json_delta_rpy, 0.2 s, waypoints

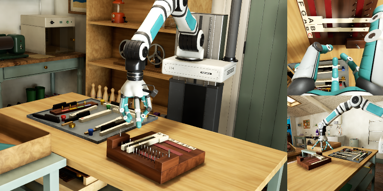R 715 40 927, -2 2 -100, 32 -95 -3, 31, tips 0 -23 147, 113 -36 129, 14 19 146, -13 19 147, -110 -36 132. Base. Camera 1815 628 1358, -86 -43 -26, -46 89 5

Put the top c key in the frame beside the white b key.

{"arm": {"position": {"x": -17.4, "y": -31.6, "z": 0.0}, "rotation": {"roll": 0.3, "pitch": 0.4, "yaw": 16.5}, "thumb": {"thumb_x": 0.0, "thumb_y": -0.1, "thumb_z": 0.0}, "index": {"index_x": 0.1, "index_y": 0.1, "index_z": 0.4}, "middle": {"middle_x": 0.2, "middle_y": -0.4, "middle_z": 0.2}, "ring": {"ring_x": -0.2, "ring_y": 0.2, "ring_z": 0.4}, "little": {"little_x": -4.0, "little_y": -1.0, "little_z": -4.0}}, "base": {"forward": -0.4, "left": -0.6, "turn_left": 0.0}}
